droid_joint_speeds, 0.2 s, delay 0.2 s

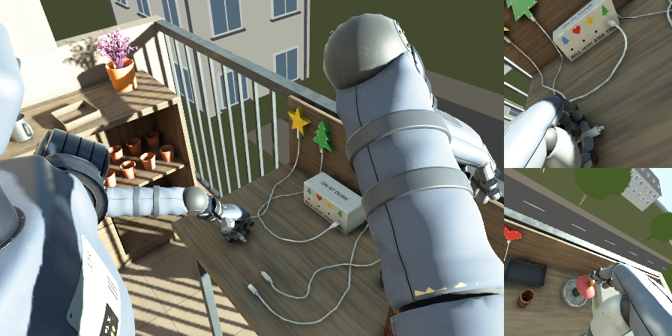R joints 104 15 -69 92 -112 105 -110, 538 0 1300, 0 0 -100, 100 0 0, 96, tips 15 -12 123, 21 106 124, 4 106 125, -13 107 122, -28 104 102. L joints -35 39 14 108 20 -45 40, 342 468 782, 2 -5 -100, -88 -47 1, 0, tips 18 -37 105, 19 -57 107, 7 -43 69, -10 -40 61, -21 -39 55. Torso joints 778. Base. Camera 275 -327 1638, 12 79 -61, 98 -21 -7

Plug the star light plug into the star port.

[0.00, 0.00, 0.00, 0.00, 0.00, 0.00, 0.00, 0.00, 0.000, 0.000, 0.000, 0.000, 0.000, 0.000, 0.000, 0.000, 0.000, 0.000, 0.000, 0.000, 0.000, 0.000, 0.000, 0.91, -0.08, -0.19, -0.11, 0.05, -1.39, 0.66, 1.00, 0.000, 0.000, 0.000, 0.000, 0.000, 0.000, 0.000, 0.000, -0.007, 0.000, 0.000, 0.000, -0.002, 0.000, -0.006, 0.001, 0.000, 0.000, 0.00]
